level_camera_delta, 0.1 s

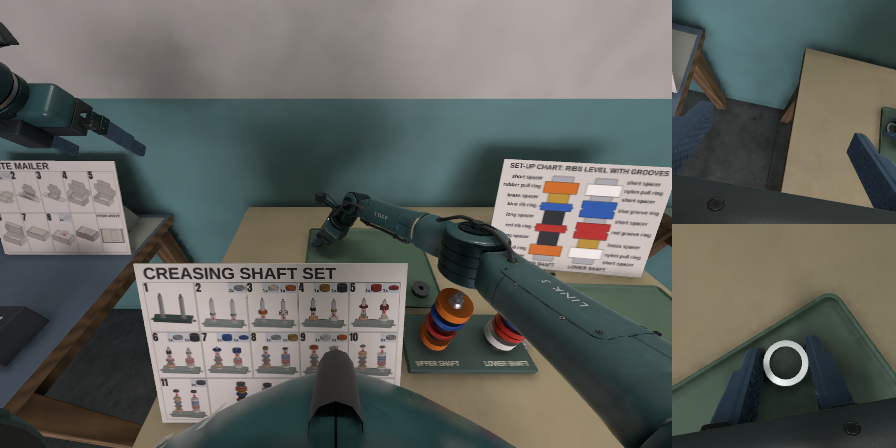R -60 520 517, -55 81 21, 35 -1 94, 35. L -409 163 388, 0 79 61, 100 0 0, 110. Base. Head 0 41. Camera 1361, 0 66 75, 100 0 0

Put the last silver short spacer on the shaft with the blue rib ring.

R500497500500500500490
